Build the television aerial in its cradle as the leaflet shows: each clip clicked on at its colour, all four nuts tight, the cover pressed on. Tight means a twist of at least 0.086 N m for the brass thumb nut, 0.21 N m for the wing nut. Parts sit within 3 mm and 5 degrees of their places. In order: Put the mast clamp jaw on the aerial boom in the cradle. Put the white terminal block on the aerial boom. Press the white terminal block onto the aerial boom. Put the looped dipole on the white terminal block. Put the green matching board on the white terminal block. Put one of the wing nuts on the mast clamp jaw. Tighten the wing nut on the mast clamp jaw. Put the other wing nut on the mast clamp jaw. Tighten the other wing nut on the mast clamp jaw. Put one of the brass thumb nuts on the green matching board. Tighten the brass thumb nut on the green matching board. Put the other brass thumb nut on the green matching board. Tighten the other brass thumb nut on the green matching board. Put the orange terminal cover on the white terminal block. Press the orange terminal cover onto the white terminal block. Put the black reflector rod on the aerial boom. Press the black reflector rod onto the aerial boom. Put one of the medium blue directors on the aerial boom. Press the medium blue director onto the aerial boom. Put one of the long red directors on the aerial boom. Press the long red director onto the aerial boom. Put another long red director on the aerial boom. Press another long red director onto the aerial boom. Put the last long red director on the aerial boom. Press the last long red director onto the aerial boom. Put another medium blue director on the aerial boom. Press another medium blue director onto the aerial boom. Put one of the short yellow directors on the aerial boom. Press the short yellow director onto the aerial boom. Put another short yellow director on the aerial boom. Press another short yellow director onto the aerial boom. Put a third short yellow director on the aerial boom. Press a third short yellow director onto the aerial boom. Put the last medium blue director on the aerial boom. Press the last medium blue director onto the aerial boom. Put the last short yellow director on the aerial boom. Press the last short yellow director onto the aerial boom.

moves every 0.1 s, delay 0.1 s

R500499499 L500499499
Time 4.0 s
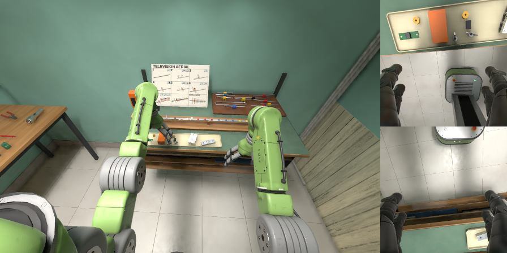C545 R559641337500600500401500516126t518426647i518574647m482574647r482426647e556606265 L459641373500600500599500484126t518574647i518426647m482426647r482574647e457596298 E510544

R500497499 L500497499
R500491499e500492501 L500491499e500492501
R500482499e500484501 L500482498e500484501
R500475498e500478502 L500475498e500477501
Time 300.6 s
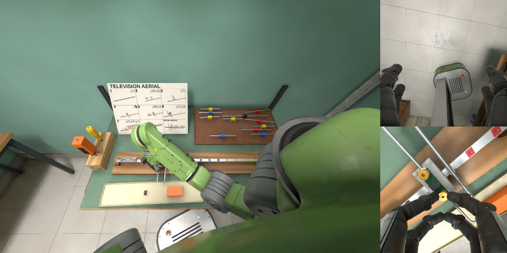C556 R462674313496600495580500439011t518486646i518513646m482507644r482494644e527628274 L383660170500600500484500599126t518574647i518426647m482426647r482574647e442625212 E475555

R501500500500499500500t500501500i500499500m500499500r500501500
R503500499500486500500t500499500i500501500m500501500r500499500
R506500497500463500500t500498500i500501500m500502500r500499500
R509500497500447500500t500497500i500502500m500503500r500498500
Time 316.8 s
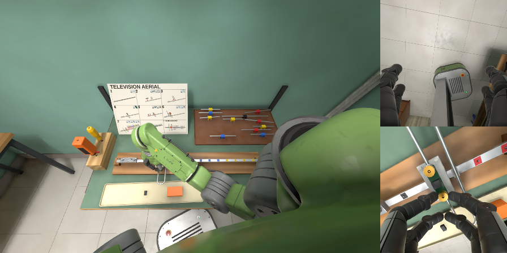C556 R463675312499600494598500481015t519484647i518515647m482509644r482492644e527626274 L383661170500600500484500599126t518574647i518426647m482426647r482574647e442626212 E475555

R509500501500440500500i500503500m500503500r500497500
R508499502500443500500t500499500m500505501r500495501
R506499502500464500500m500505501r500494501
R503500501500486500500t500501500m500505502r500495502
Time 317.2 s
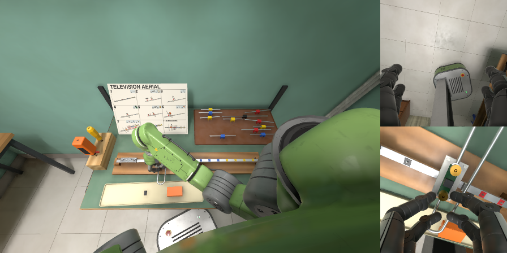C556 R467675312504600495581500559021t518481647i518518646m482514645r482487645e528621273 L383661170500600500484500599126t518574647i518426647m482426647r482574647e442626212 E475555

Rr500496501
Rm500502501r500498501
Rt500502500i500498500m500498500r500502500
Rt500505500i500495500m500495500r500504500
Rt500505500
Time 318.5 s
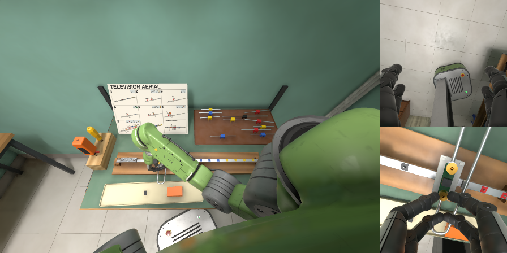C556 R464675312501600493599500511010t518487646i518513646m482506643r482494644e527625274 L383661170500600500484500599126t518574647i518426647m482426647r482574647e442626212 E475555

R493499501500560500500
R494499502500556500500
R497499502500536500500i500490496m500495498r500504498
R500500501500514500500t500508497m500496499
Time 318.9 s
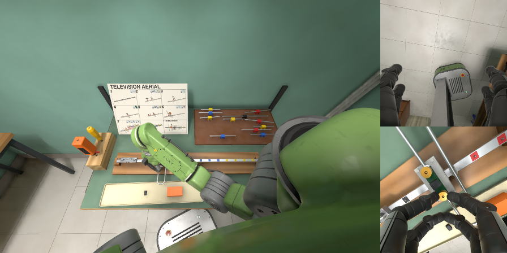C556 R462675312497600494581499441011t518487646i518513646m482506644r482494644e526629274 L383661170500600500484500599126t518574647i518426647m482426647r482574647e442626212 E475555

Ri500491497r500503499
Rt500507497
Rt500505498i500493498m500497499r500502499
Rt500502499i500498499m500499499r500501499
R503499500500495500500t500499500i500500499m500501500r500500499
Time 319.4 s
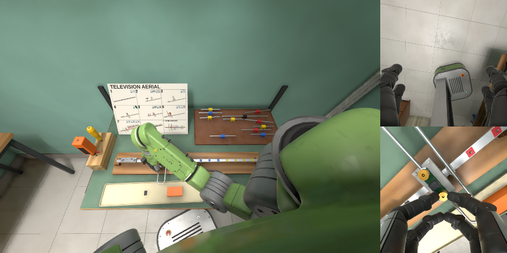C556 R461675313497600494580499440011t518486646i518514646m482506644r482493644e526629275 L383661170500600500484500599126t518574647i518426647m482426647r482574647e442626212 E475555

R505499498500475500500t500499500i500501500m500502500r500499500
R508500497500454500500t500498500i500502500m500502500r500498500
R509500498500443500500t500498500i500502500m500503500r500497500
R510500499500440500500t500497500i500503500m500503500r500497500
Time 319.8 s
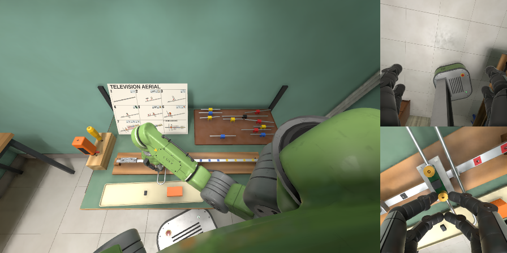C556 R463675312499600494595499470015t518484647i518515646m482508644r482492644e527627274 L383661170500600500484500599126t518574647i518426647m482426647r482574647e442626212 E475555

R509499501500440500500t500498500i500501500m500505501r500496501
R508499502500443500500i500501500m500506501r500494502
R506499502500464500500m500506502r500494502
R503500501500486500500r500495502
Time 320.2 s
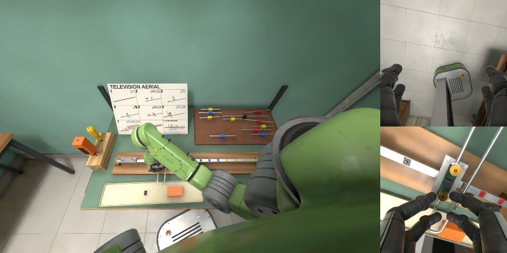C556 R467675312504600495581499559019t518482647i518517646m482514645r482487645e528622273 L383661170500600500484500599126t518574647i518426647m482426647r482574647e442626212 E475555

Ri500501500m500503501r500496501
hold
hold
hold
Rt500505500i500496501m500496501r500504501
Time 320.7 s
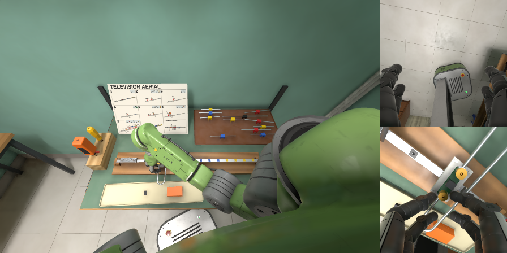C556 R467675313505600495578499563020t518482647i518518646m482518646r482482646e528622273 L383661170500600500484500599126t518574647i518426647m482426647r482574647e442626212 E475555

R501499500500501501500
Rt500505500i500496500m500495500r500505500
Rt500503499i500496498m500496498r500504498
Rt500506497i500492496m500492496r500508496
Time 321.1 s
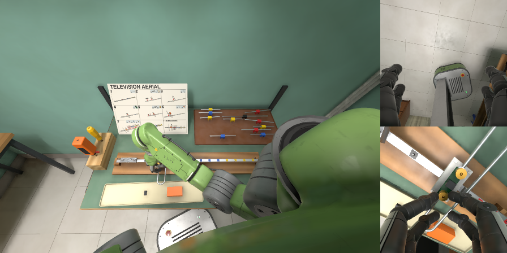C556 R467675313504600495578500562013t518486647i518515647m482513647r482486647e528622273 L383661170500600500484500599126t518574647i518426647m482426647r482574647e442626212 E475555

R501500499500504500500t501507497i500490496m500491496r500509496
R498500498500525500500t500508497i500489496m500491497r500508497
R495499497500547500500t500508497i500489496m500494498r500506498e499507501
R494499498500558500500t500509497i500488496m500494498r500506498e499508501
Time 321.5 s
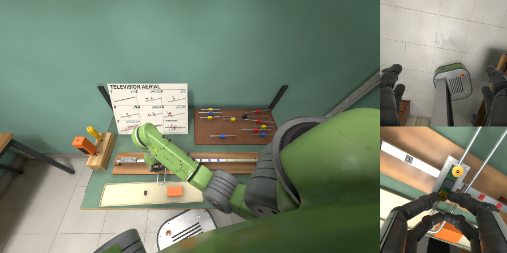C556 R465675312502600494595500532010t518487646i518513646m482506644r482493644e528623274 L383661170500600500484500599126t518574647i518426647m482426647r482574647e442626212 E475555

R493499499500560500500
R493499501500560501500i500489496m500495498r500505498
R494499503500556501500t500508497i500490497m500496499r500504499
R497499502500536500500t500507497i500492497m500498499r500502499
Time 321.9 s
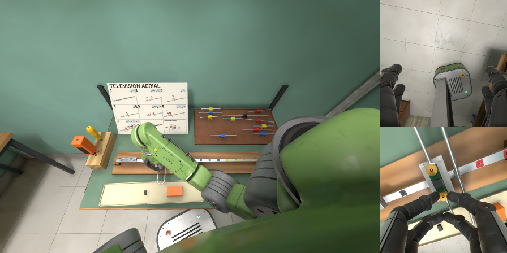C556 R462674312497600495586500449010t518487647i518513646m482506644r482493644e527627274 L383660170500600500484500599126t518574647i518426647m482426647r482574647e442625212 E475555

R500500500500514500500t500506498i500493498m500499500r500501500
Rt500505498i500494498m500501500r500499500
R502499500t500504498i500495498
Rt500503499i500497499m500501500r500499500
R501500500500499500500t500501500i500499500m500499500r500501500
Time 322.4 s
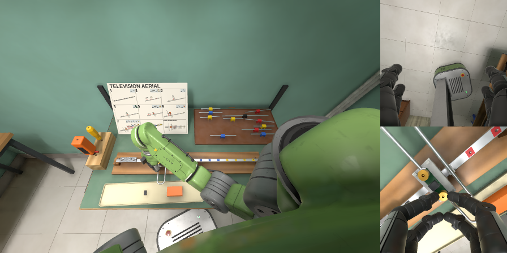C556 R462674313496600495579500439011t518486647i518513647m482507644r482492644e527628274 L383660170500600500484500599126t518574647i518426647m482426647r482574647e442625212 E475555

R502500499500495500500t501500500i500501500m500499500r500501500
R505500498500475500500t500499500i500501500m500501500r500499500
R508500497500454500500t500498500i500502500m500502500r500498500
R509499498500443500500t500498500i500503500m500503500r500497500
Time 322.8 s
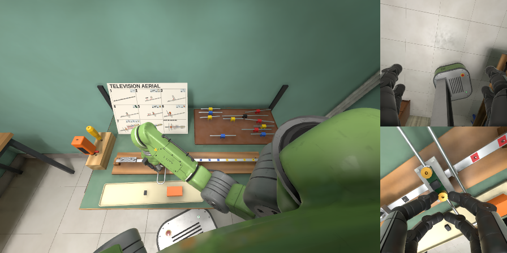C556 R463674312498600494595500470015t518484647i518515647m482508644r482491644e527626274 L383660170500600500484500599126t518574647i518426647m482426647r482574647e442625212 E475555

R510499499500440500500t500496500i500504500m500504500r500496500
R510499501500439500500i500502499
R508500503500443500500t500499500i500501500m500506501r500495501
R505500502500464500500m500506502r500495502
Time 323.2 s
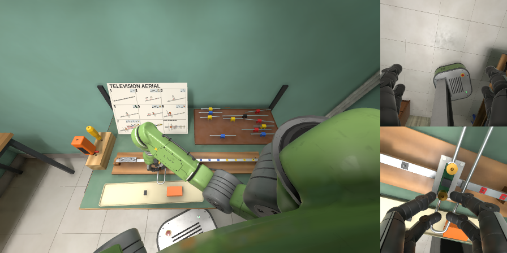C556 R466674312504600495585500553021t518481647i518518646m482512645r482487644e528621274 L383660170500600500484500599126t518574647i518426647m482426647r482574647e441625212 E475555

R503500501500487500500m500505502r500495502
Rm500504501
hold
Rt500504499i500497500m500498500r500502500
Rt500506499i500495500m500496500r500504500
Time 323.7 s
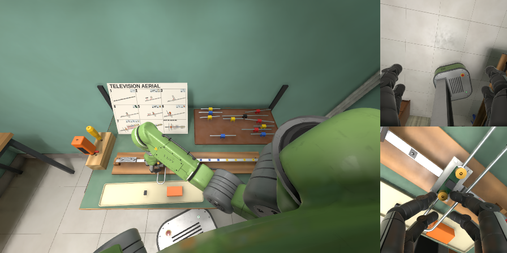C556 R467674313504600495578500562019t518482647i518518647m482518646r482483646e528620273 L383660170500600500484500599126t518574647i518426647m482426647r482574647e442625212 E475555

Ri500495500
Rt500501499i500498499m500499499r500501499
R501499500t500504498i500494497m500495498r500505498
Rt500508497i500489495m500491496r500509496
R500499500500504500500t500509497i500488495m500490496r500510496
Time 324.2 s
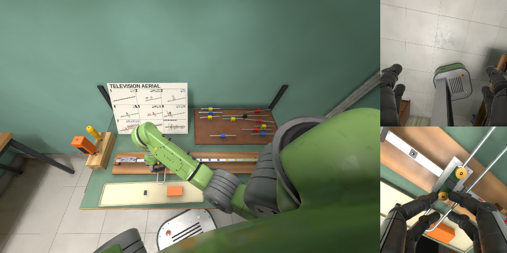C556 R467674313504600495578500562013t518485646i518514646m482512645r482488645e528620273 L383660170500600500484500599126t518574647i518426647m482426647r482574647e442625212 E475555

R498499498500525500500t500509497i500487495m500492497r500508497
R495499497500547500500
R493500498500558500500
R493500499500560501500
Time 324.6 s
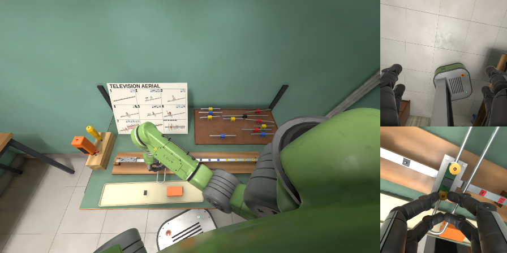C556 R465674312502600493598499522011t518487646i518513646m482507643r482494643e527624274 L383660170500600500484500599126t518574647i518426647m482426647r482574647e442625212 E475555

R493500501501560501500
R494500502500556500500
R497499502500536500500
R500499501500514500500
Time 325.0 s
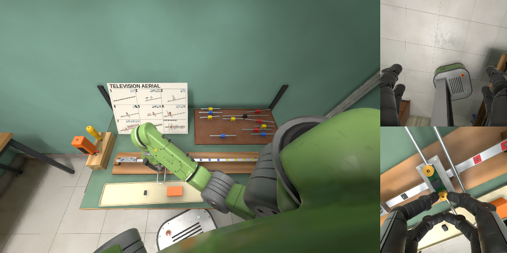C556 R462674312497600495583500444010t518486646i518513646m482507643r482494643e527628274 L383660170500600500484500599126t518574647i518426647m482426647r482574647e442625212 E475555

Ri500491497m500498500r500502500
Rt500505498i500495498m500502501r500499501
Rt500504498i500496499m500503501r500497501
Rt500505498i500495498m500501500r500499500
Rt500503499i500497499
